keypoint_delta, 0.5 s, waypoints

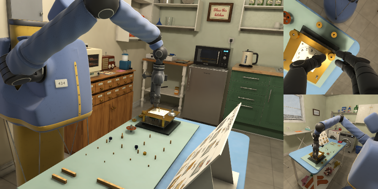R 104 363 1191, 0 100 0, -3 0 100, 27, tips 0 -25 176, 15 24 178, -15 24 178. Base. Camera 472, 2 26 96, 100 -8 0

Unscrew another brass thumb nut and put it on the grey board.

R499501501456501518544501483i500501500m500500500 B500500500
